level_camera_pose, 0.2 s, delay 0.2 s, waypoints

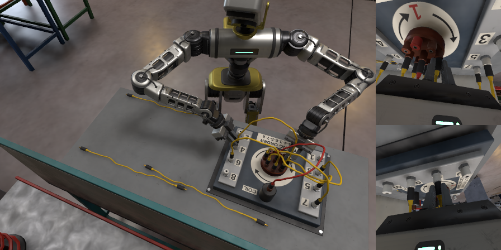R 160 915 580, 60 76 -26, 39 1 92, 15. L 368 905 476, -36 84 -40, 73 -1 -68, 15. Base. Camera 1033, -4 80 59, 100 5 0
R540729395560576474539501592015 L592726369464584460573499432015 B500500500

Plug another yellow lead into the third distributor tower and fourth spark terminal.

R540729395559576474539501592021 L592726369463584461573500432021
